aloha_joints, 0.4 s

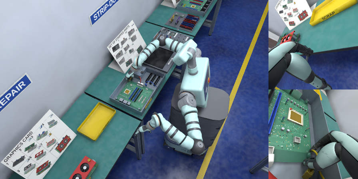R joints 102 43 -84 89 90 -55 46, 602 9 26, -1 -1 -100, 72 70 -1, 12, tips 13 22 105, 13 56 105, 5 36 62. L joints -44 68 73 138 100 -96 78, 318 489 113, 0 0 -100, -87 -50 0, 81, tips 13 10 103, 18 -89 104, 3 -90 105. Torso joints 142. Base. Camera 81 1095 1511, 24 -54 -80, -94 -33 -6
[-0.761, 1.187, 1.267, 2.405, 1.752, -1.679, 1.356, 1.00, 0.013, 0.010, 0.103, 0.018, -0.089, 0.104, 0.003, -0.090, 0.105, 1.783, 0.749, -1.467, 1.552, 1.569, -0.955, 0.804, 0.14, 0.013, 0.022, 0.105, 0.013, 0.056, 0.105, 0.005, 0.036, 0.062, 0.142, 0.000, 0.000, 0.000]

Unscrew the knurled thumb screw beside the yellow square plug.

[-0.760, 1.188, 1.266, 2.406, 1.750, -1.678, 1.357, 1.00, 0.013, 0.010, 0.103, 0.018, -0.089, 0.104, 0.003, -0.090, 0.105, 1.935, 0.609, -1.622, 1.581, 1.462, -1.414, 1.978, 0.15, 0.013, 0.022, 0.105, 0.013, 0.056, 0.106, 0.005, 0.036, 0.062, 0.142, 0.000, 0.000, 0.000]
